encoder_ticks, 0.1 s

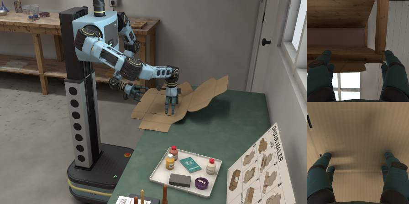R joints 66 13 -94 73 67 -73 -26, 481 -24 775, 5 0 -100, 0 100 0, 112, tips 19 -66 131, 19 67 131, -19 66 131, -19 -66 131. L joints 10 45 -110 96 -73 -93 42, 240 201 717, 97 -1 -26, 1 100 0, 112, tips 19 66 132, 19 -66 131, -19 -66 131, -19 66 131. Torso joints 713. Base. Camera 768 -1582 1619, -22 86 -46, 97 25 1
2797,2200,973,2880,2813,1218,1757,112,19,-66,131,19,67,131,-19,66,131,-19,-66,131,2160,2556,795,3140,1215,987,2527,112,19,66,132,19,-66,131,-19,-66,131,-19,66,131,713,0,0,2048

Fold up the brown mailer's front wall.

2790,2197,966,2874,2804,1230,1760,102,19,-58,133,19,59,134,-19,65,131,-19,-66,132,2161,2557,795,3140,1216,988,2527,112,19,65,131,19,-66,131,-19,-66,131,-19,66,131,712,0,0,2048
